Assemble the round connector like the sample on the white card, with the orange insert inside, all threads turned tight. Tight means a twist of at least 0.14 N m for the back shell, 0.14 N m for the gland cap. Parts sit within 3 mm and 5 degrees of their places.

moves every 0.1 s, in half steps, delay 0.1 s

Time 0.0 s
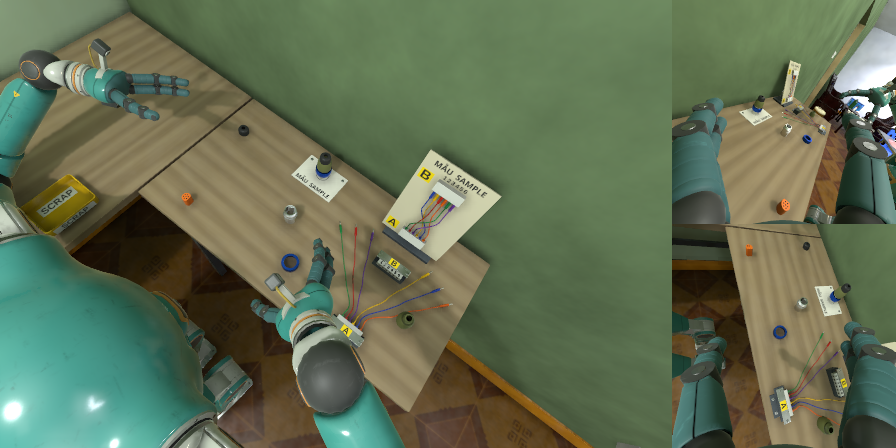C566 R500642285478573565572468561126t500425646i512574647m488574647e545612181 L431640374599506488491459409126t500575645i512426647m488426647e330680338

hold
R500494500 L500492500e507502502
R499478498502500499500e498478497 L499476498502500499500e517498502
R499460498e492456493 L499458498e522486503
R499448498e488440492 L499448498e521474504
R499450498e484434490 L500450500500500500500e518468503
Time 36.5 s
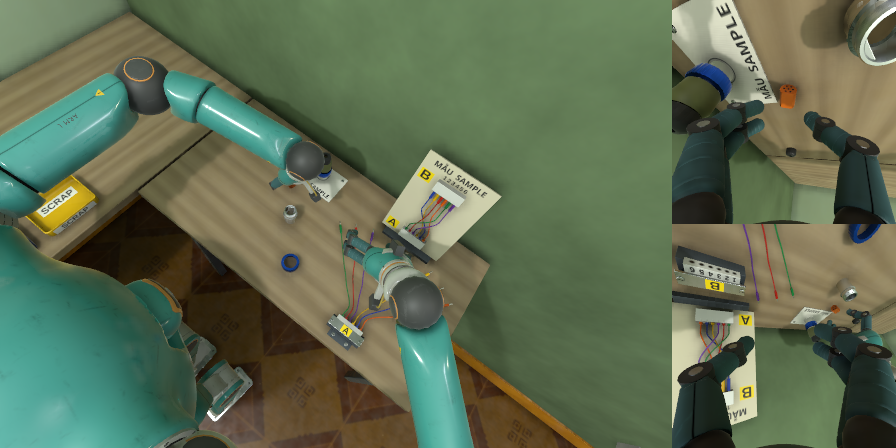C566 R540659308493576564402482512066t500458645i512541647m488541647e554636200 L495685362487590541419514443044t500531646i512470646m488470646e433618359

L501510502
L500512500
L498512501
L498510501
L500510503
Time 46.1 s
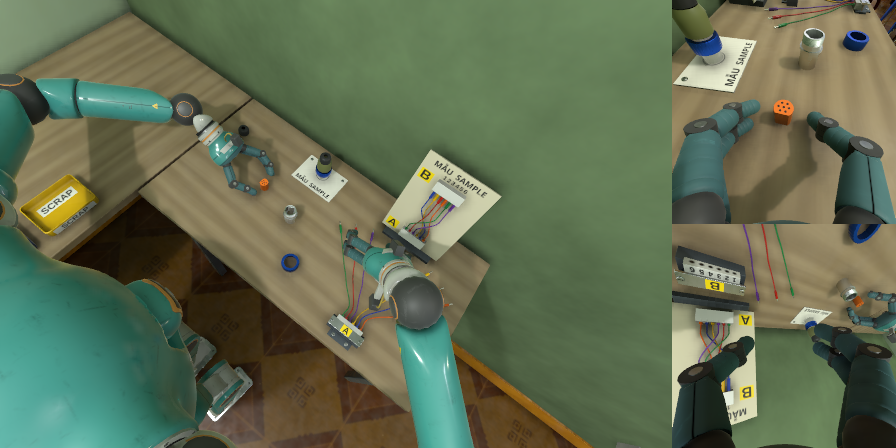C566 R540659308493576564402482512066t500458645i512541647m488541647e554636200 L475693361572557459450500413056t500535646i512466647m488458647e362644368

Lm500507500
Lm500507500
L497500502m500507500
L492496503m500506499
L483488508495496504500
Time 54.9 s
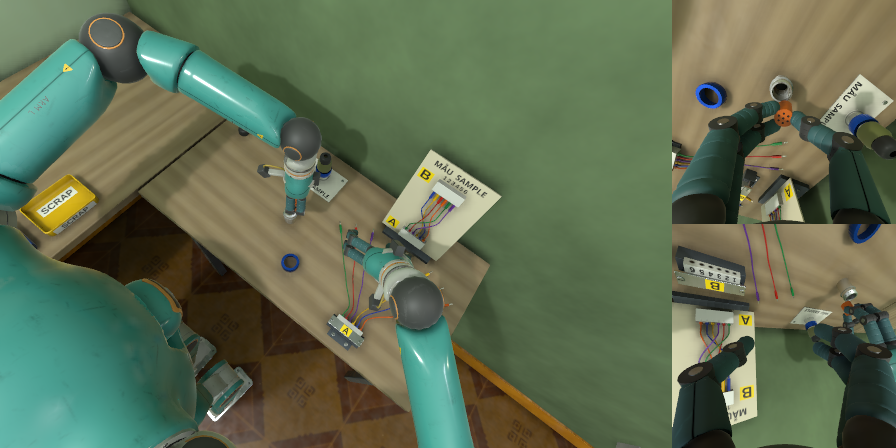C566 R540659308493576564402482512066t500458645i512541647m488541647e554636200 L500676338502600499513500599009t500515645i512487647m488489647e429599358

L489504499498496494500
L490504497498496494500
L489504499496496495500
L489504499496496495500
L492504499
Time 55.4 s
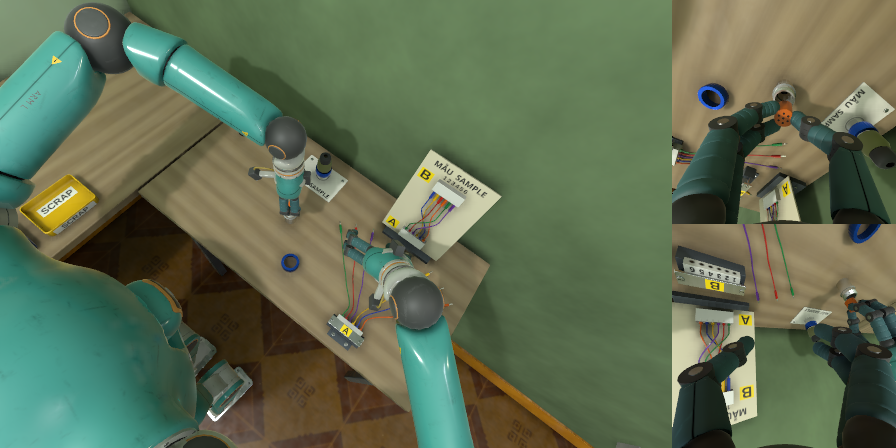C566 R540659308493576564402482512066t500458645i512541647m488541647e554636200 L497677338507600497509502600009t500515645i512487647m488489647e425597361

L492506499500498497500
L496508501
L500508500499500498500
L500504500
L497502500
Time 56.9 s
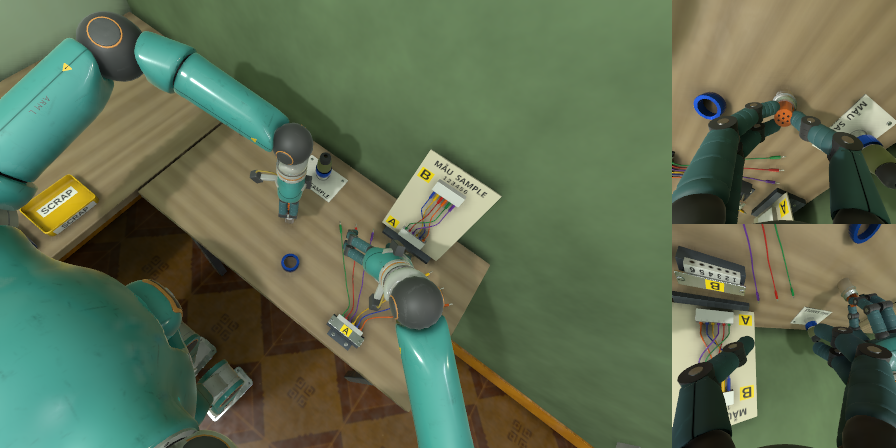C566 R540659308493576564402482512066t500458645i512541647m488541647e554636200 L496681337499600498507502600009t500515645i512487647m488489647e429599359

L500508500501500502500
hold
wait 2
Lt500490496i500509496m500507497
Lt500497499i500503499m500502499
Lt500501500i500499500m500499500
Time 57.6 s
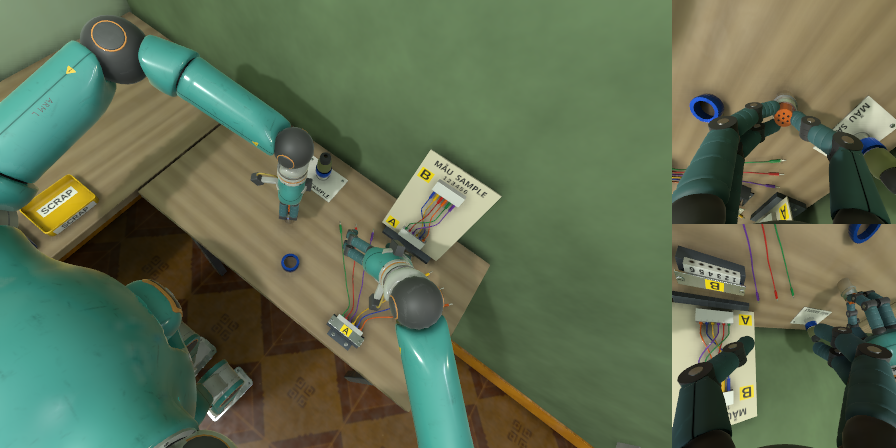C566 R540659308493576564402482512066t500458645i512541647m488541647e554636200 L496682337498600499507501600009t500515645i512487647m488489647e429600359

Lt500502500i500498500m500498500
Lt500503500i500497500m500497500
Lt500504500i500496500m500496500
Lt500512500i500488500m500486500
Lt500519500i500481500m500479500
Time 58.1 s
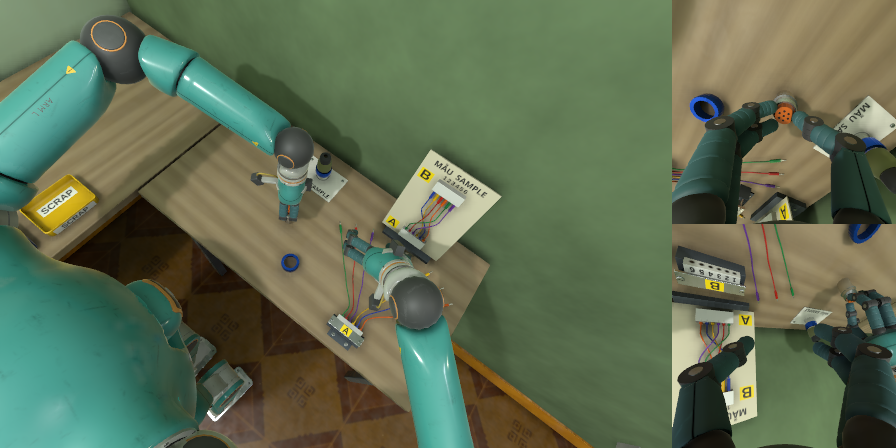C566 R540659308493576564402482512066t500458645i512541647m488541647e554636200 L496682337498600499507501600017t500519645i512484647m488486647e429600359

Lt500514500
hold
hold
Lt500501500
hold
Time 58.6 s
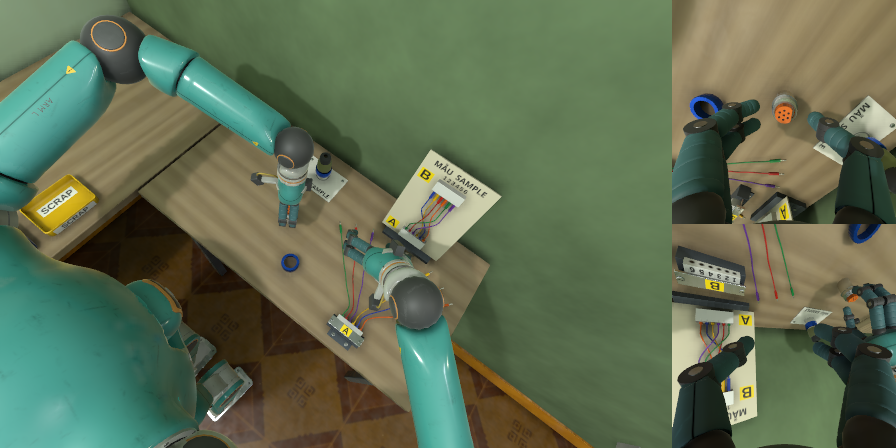C566 R540659308493576564402482512066t500458645i512541647m488541647e554636200 L496682337498600499507501600054t500536646i512465647m488465647e429600359

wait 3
R497500500 L500498500
R487504500496498498500 L500490500500496500500
R472510500492496496500 L500480503500490500500
R444516501482494494500 L494464512500484500500
R420524502470492491500 L484454525500476500500
R411526504461490490500 L469464551500468500500
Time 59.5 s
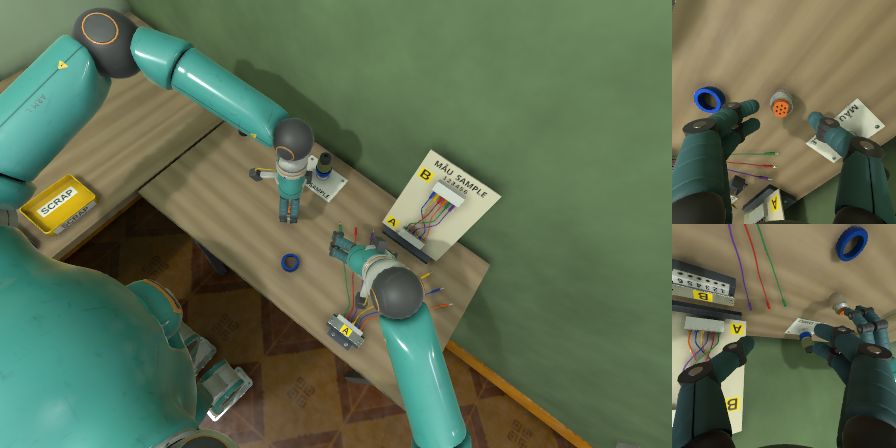C566 R531662308494583556401486510066t500458645i512541647m488541647e555636205 L495676339498600499498501600054t500536646i512465647m488465647e428598359

R414528505458488490500 L456482573500462500500
R417530502457488491500 L449496584500460500500
R420534502457488491500 L448502585500460500500
R423546503458488492500e472496612 L448504585502460499500
R431558504462488494500e472478594 L449506584503460500500
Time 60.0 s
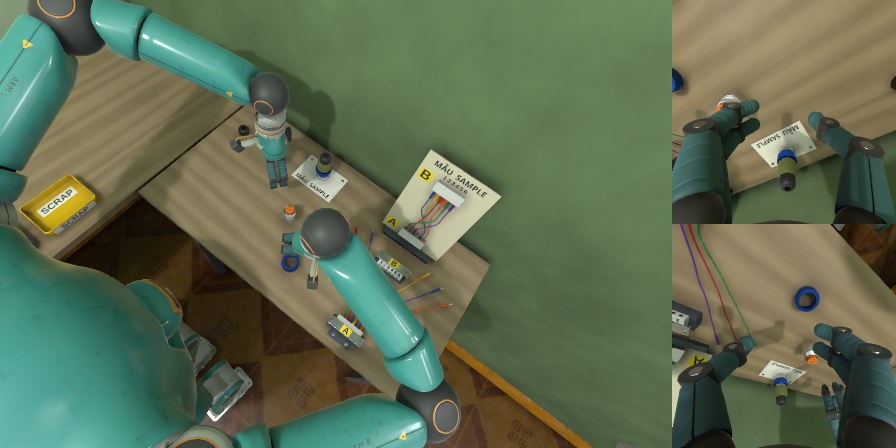C566 R508671308498598520400498502066t500458645i512541647m488541647e553637237 L483673360499600498463501593054t500536646i512465647m488465647e413595365

R450564501470488498500e479482563 L449508584503460500500e453498512
R470564501482490499500e482506535 L449508584502460499500
R484552500492494499500 L450506585502460499500
R493532501497496500500 L449508584500460500500
R497516500 L449514584500460500500
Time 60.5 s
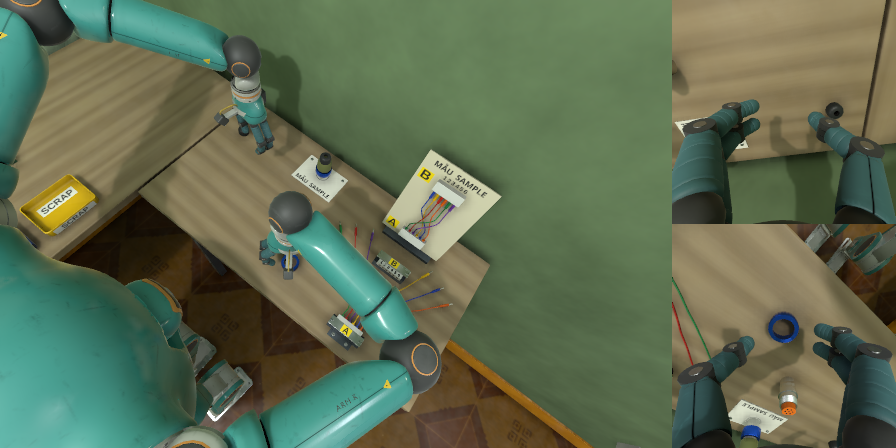C566 R498686308500600500400500494066t500458645i512541647m488541647e547636253 L469675383500600499431501572054t500536646i512465647m488465647e400595369

L453522579502460499500
L461536564503464500500
R500500500 L470546549503470500500
L484540528502478499500
L493528513500486500500
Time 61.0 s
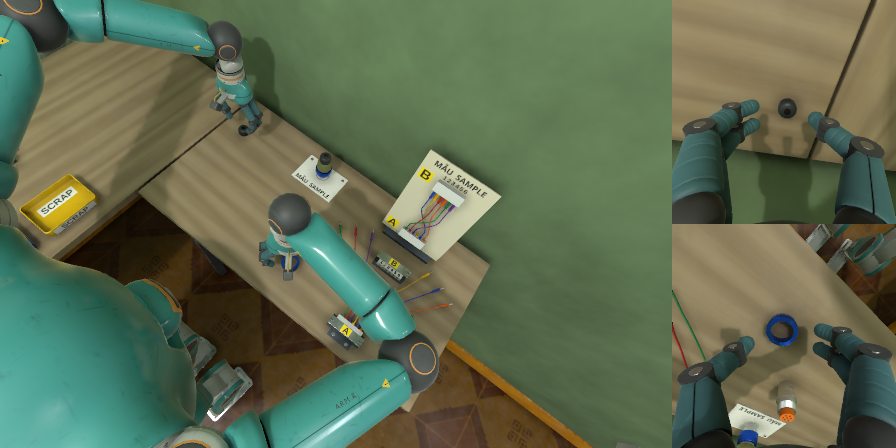C566 R498688308500600500400500493066t500458645i512541647m488541647e547637253 L459684401501600500411501545054t500536646i512465647m488465647e394601372

L498514504
L500506500500498500500
hold
hold
hold
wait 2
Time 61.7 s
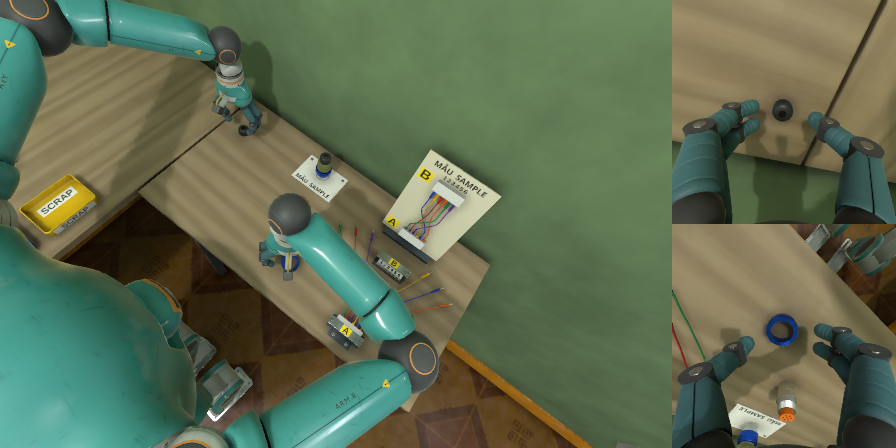C566 R498688308500600500400500493066t500458645i512541647m488541647e547637253 L458687402501600499409501541054t500536646i512465647m488465647e394603372

R503512500t500505500i500495500m500495500
R503524500
R504532499501500502500t500505500i500495500m500495500
R504534499t500505500i500495500m500495500
R503522500t500505500i500495500m500495500
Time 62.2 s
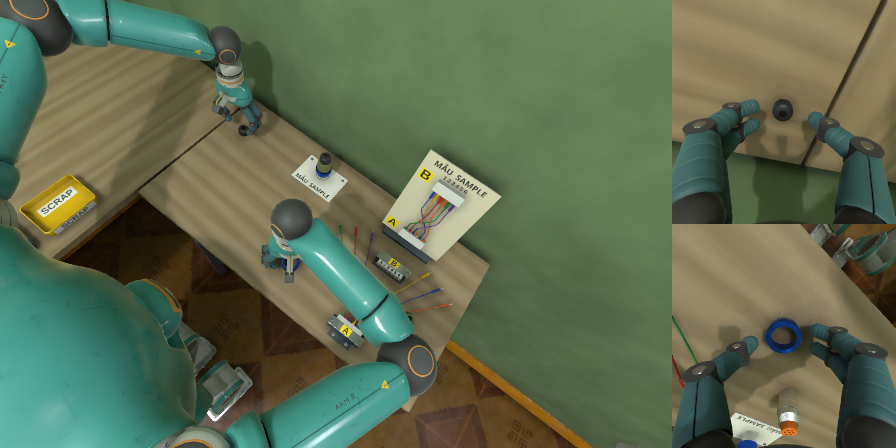C566 R499693308499600500400499493056t500463645i512536647m488536647e547640251 L458687402501600499409501541054t500536646i512465647m488465647e394603372

R501510502t500505500i500495500m500495500
Rt500505500i500495500m500495500
Rt500505500i500495500m500495500
Rt500505500i500495500m500495500
Rt500505500i500495500m500495500
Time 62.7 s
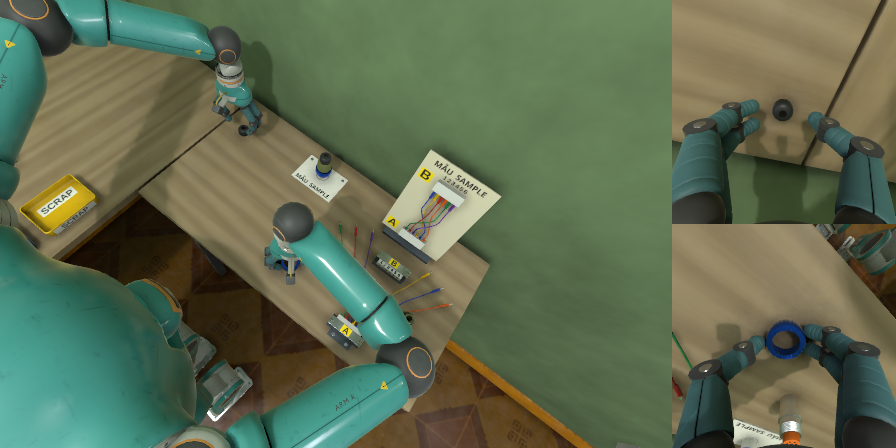C566 R499695308500600500400500493041t500470645i512529647m488529647e547641251 L458686402501600499409501541054t500536646i512465647m488465647e394603372

Rt500505500i500495500m500495500
Rt500501500i500499500m500499500
Rt500506498i500495499m500496499
R500498500t500512496i500491497m500491497
R500486500t500516494i500488496m500488496
R500466500
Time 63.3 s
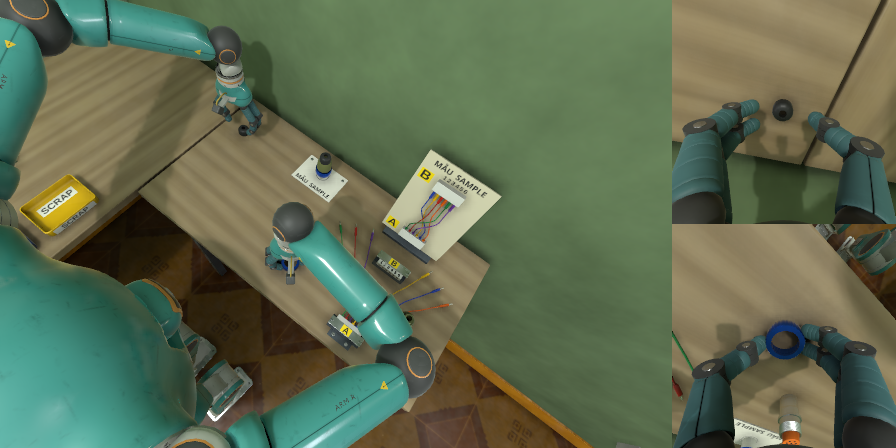C566 R499695308500600500400500493035t500474645i512526647m488526646e547641251 L458687402501600499409501541054t500536646i512465647m488465647e394603372

R499436506t500515495i500488497m500488497
R498416520
R497426551t500515496
R494452579
R492478599
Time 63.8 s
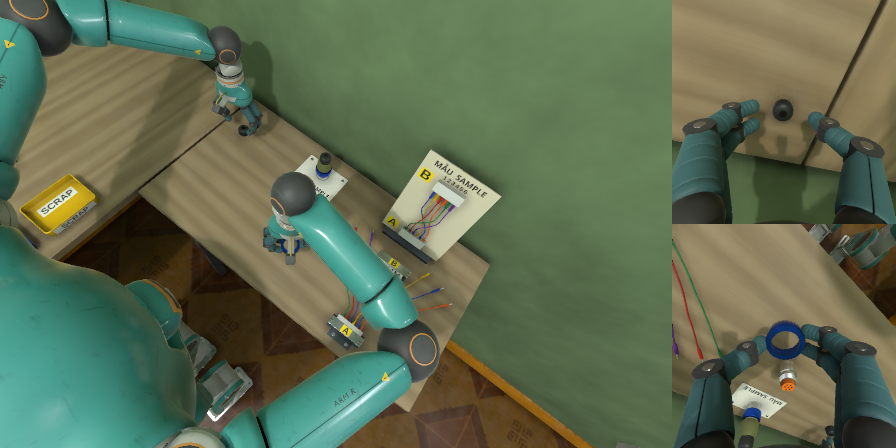C566 R499678316499600500400499493035t500474645i512526646m488526646e546633257 L458686401501600500409501541054t500536646i512465647m488465647e394603372

R491498604
R492506596
R494508582
R495508558
R497506535
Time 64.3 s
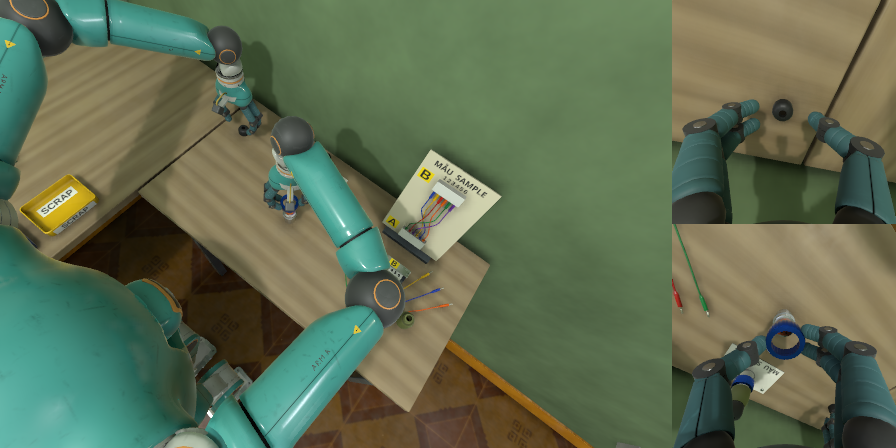C566 R497677341499600499400499493035t500474645i512526646m488526646e533629275 L458687402501600499409501541054t500536646i512465647m488465647e394603372

R501502517
R501500507
hold
hold
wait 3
R500500497
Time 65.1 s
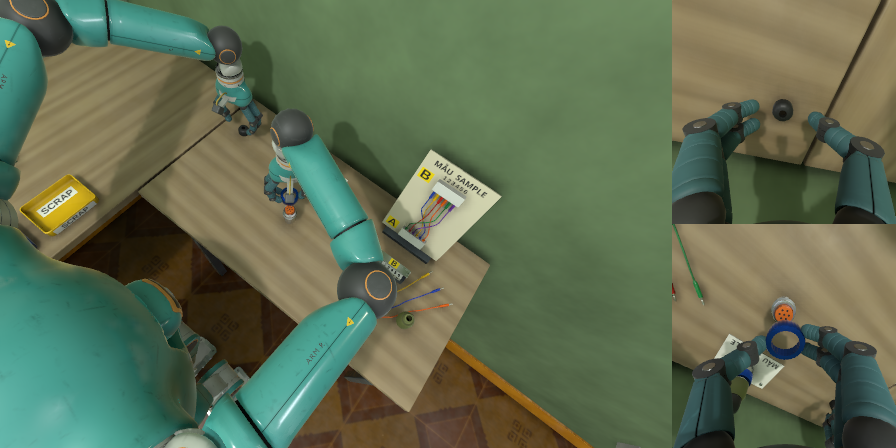C566 R496678344500600500400500493035t500474645i512526646m488526646e529629278 L458686402501600499409501541054t500536646i512465647m488465647e394603372

R501502494
R501504492497500500500
R500506490
R500506490497500500500
R501506489497500500500
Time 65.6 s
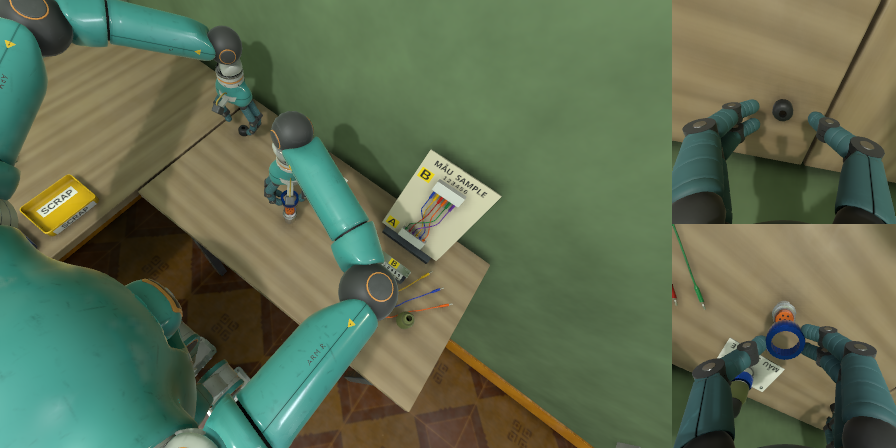C566 R497679342500600499400500493035t500474645i512526646m488526646e530629277 L458686402501600499409501541054t500536646i512465647m488465647e394603372

R501506489497500500500
R501506492497500500500
R501506492497500500500
R501508492497500500500
R501510494497500500500
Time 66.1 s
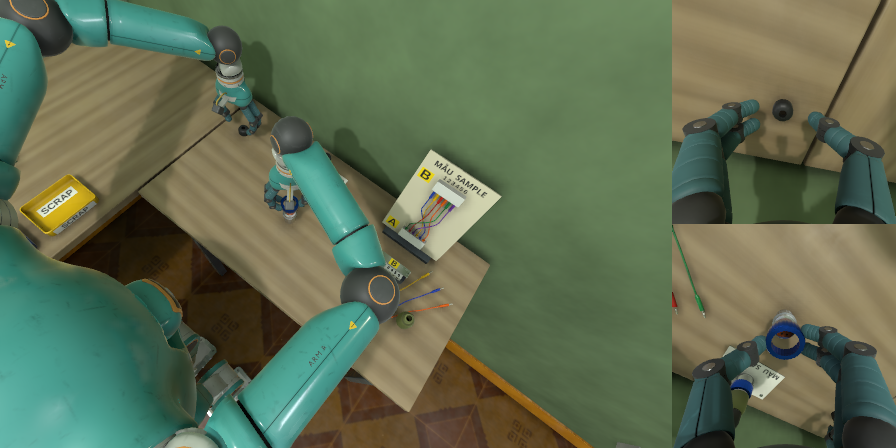C566 R497680340500600496400500493035t500474645i512526646m488526646e531630276 L458686402501600499409501541054t500536646i512465647m488465647e394603372

R500510497494500499500
R500510500
R498510501497500500500
R500512500497500500500
R500512500494500499500
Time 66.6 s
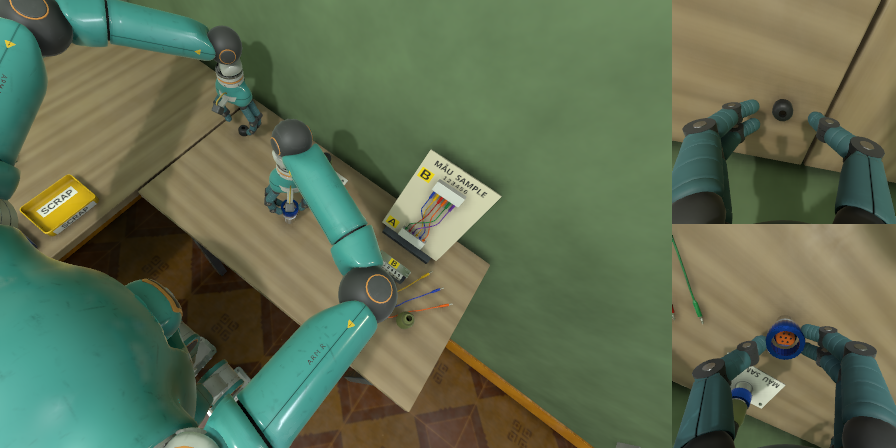C566 R497683339500600493400500493035t500474645i512526646m488526646e530631277 L458687402501600499409501541054t500536646i512465647m488465647e394603372

R500510500
R500510503497500500500
R501510502497500500500
R500508500
hold
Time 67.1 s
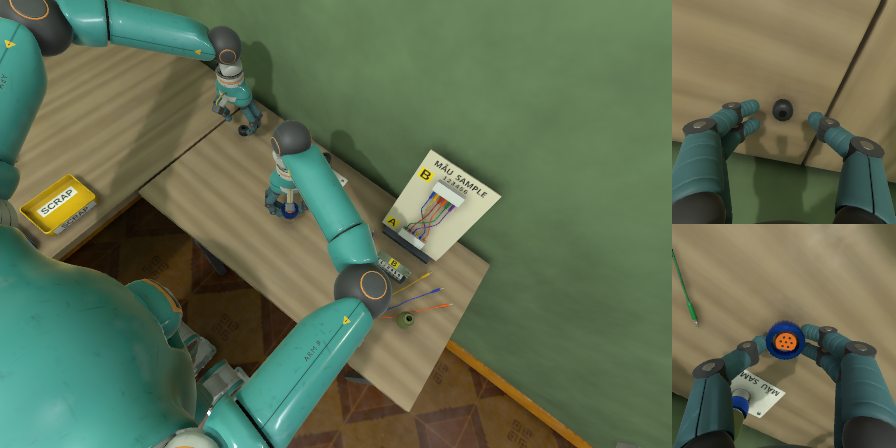C566 R497686339501599489400500493035t500474645i512526646m488526646e528632278 L458686402501600499409501541054t500536646i512465647m488465647e394603372

R499502498
R500502497
R502502496
R500502497506500501500
R500502497511500501500
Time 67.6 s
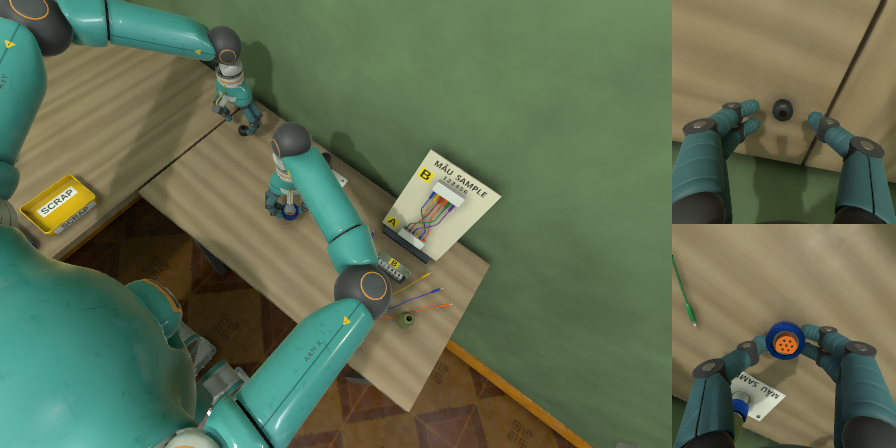C566 R497687338501599489400500493035t500474645i512526646m488526646e529633278 L458686402501600499409501541054t500536646i512465647m488465647e394603372

R500502497513500500500
R502502499513500500500
R500504500510500503500
R500508500
R498510501
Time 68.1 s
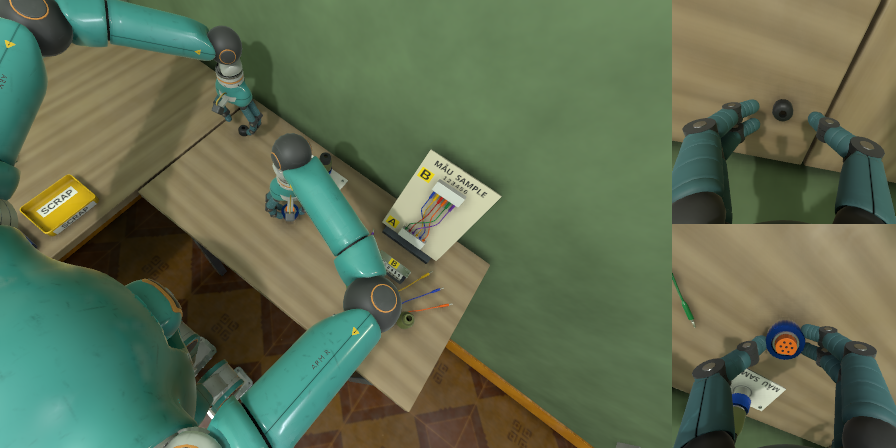C566 R497688338500600500400500493035t500474645i512526646m488526646e533635273 L458687402501600499409501541054t500536646i512465647m488465647e394603372

R500512500
R500512500
R500510500502500499500
R498508501
hold
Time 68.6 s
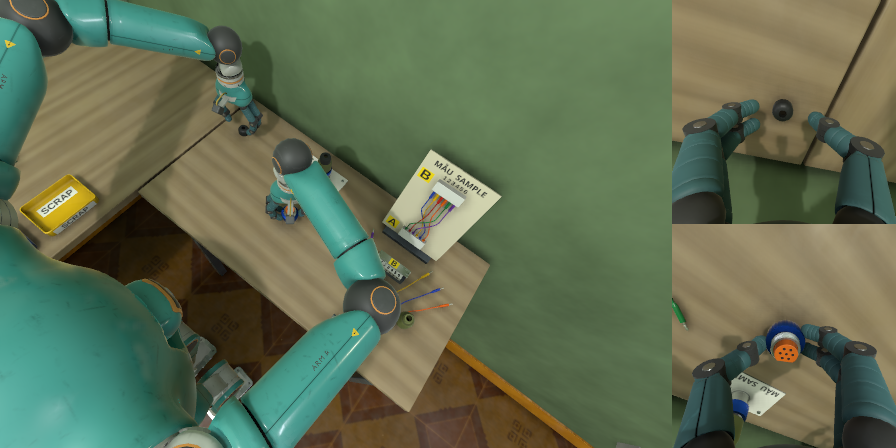C566 R497691338500600500400500493035t500474645i512526646m488526646e533636273 L458687402501600499409501541054t500536646i512465647m488465647e394603372

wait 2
Rt500508498i500494499m500494499
Rt500501500i500499500m500499500
Rt500499500i500502500m500501500
Rt500497500i500503500m500503500
Rt500497500i500504500m500504500
Rt500492500i500507500m500508500
Rt500490500i500509500m500510500
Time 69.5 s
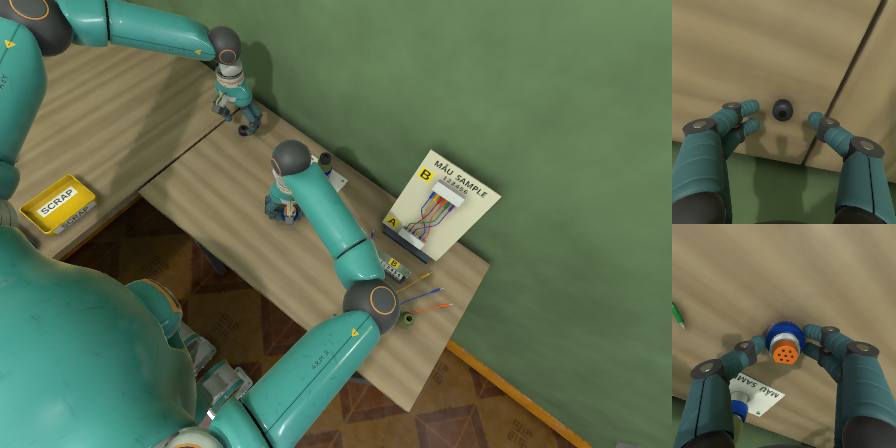C566 R497691338500600501400500493041t500471646i512529647m488529647e533637273 L458687402501600499409501541054t500536646i512465647m488465647e394603372

hold
hold
hold
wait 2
R500494500500496500500
R500486500500486500500
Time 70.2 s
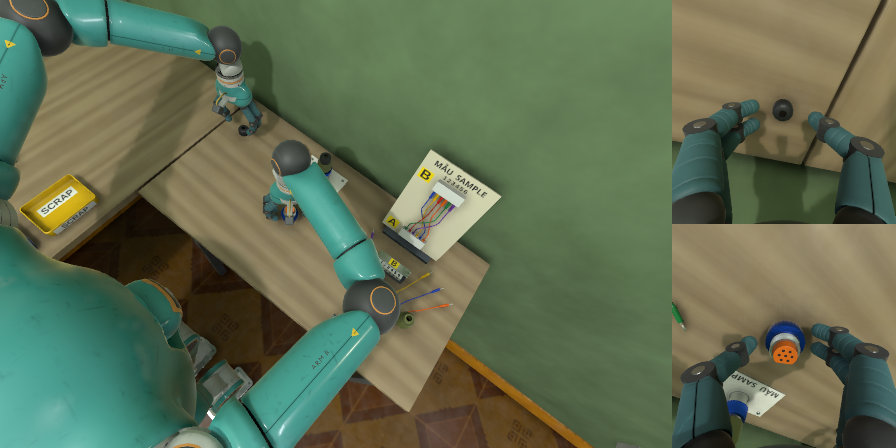C566 R497691338500600501400500493060t500461645i512538647m488538647e533637273 L458686402501600499409501541054t500536646i512465647m488465647e394603372

R502468499500468500500
R502446499500448500500
R513432490500428500500
R532428472502410499500
R552442453500400497500 L500500500
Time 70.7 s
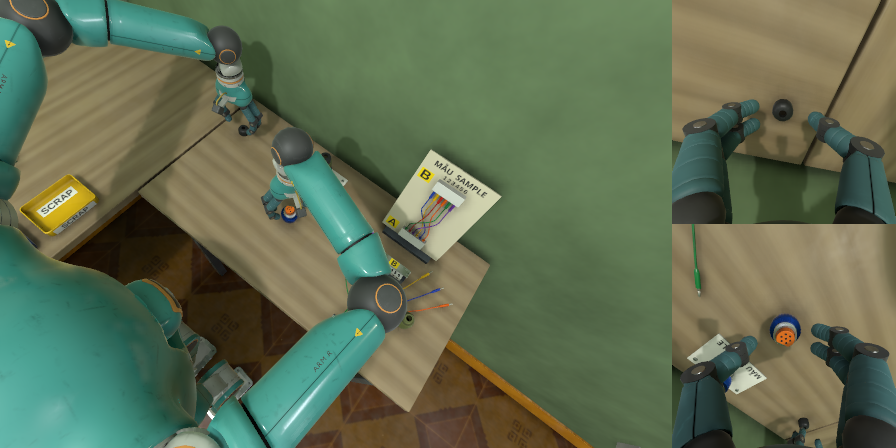C566 R498680338500600500410500456060t500461645i512538647m488538647e534630273 L458686402501600499409501541054t500536646i512465647m488465647e394603372

R568466441500398497500
R576488435500398500500
R577500433500398500500
R576504435500398497500
R577504433500398497500
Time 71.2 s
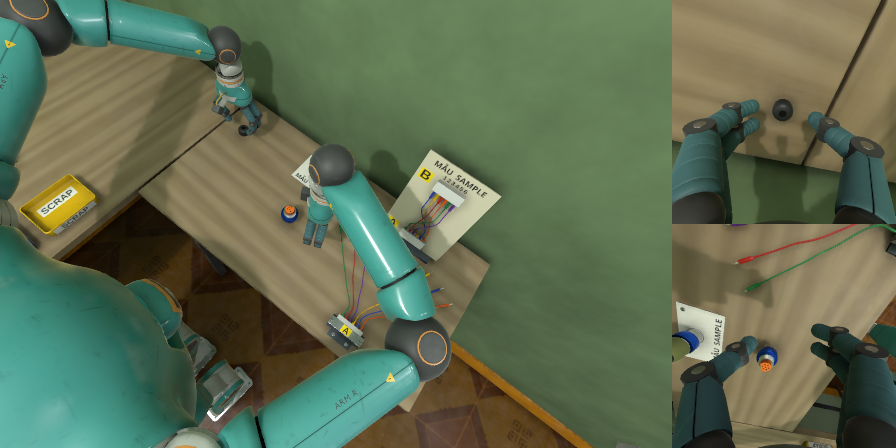C566 R516672322500600501484501401060t500461645i512538647m488538647e548624255 L458687402501600499409501541054t500536646i512465647m488465647e394603372

R577504433499398498500
R577504433499398498500
R576504435499398498500
R577504433500398500500
R574504436500400500500
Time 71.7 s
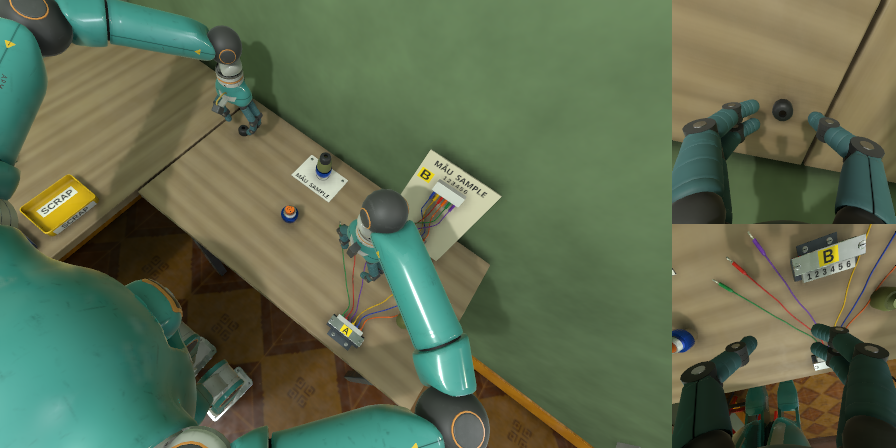C566 R537673303501600500572500430060t500461645i512538647m488538647e556622231 L458686402501600499409501541054t500536646i512465647m488465647e394603372

R576506435500400497500
R574508436502400499500
R573510437500400500500e497480436
R568516441499406498500
R560528450500412497500
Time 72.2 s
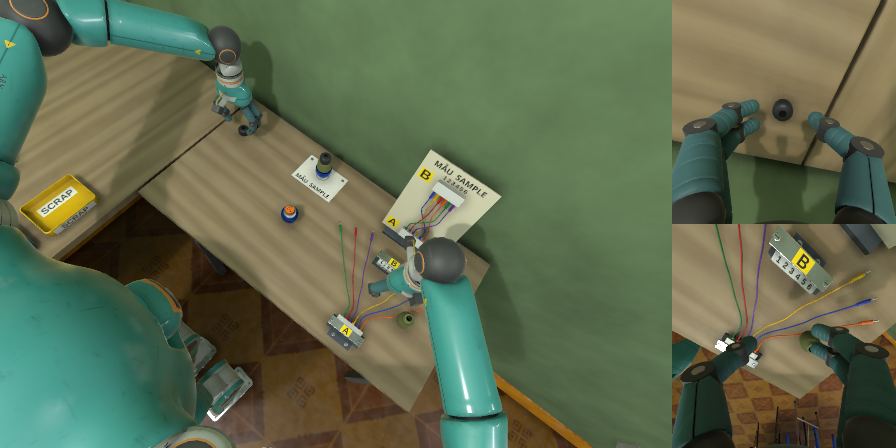C566 R557675285500600500599500516060t500461645i512538647m488538647e557619210 L458687402501600499409501541054t500536646i512465647m488465647e394603372

R544534462502426499500
R528532478500448500500
R513522490500470500500
R503512498500486500500
hold
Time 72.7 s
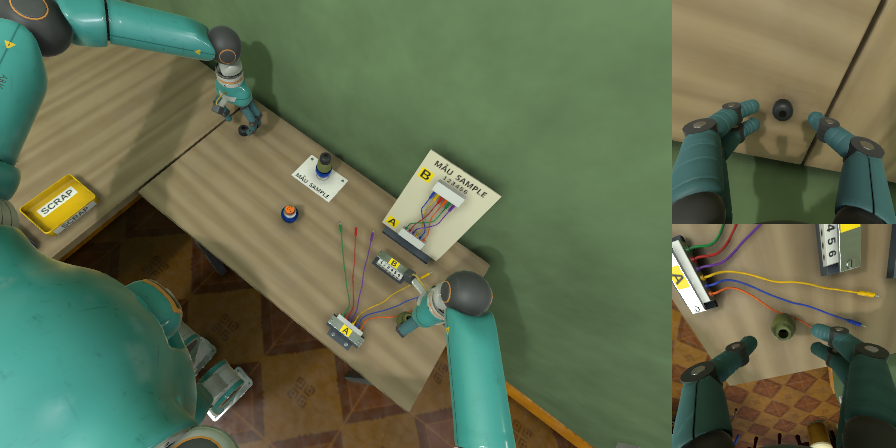C566 R568682276499600500574500568060t500461645i512538647m488538647e556619202 L458686402501600499409501541054t500536646i512465647m488465647e394603372

R500502500
hold
hold
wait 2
R500510500t500505500i500495500m500495500
R500520500
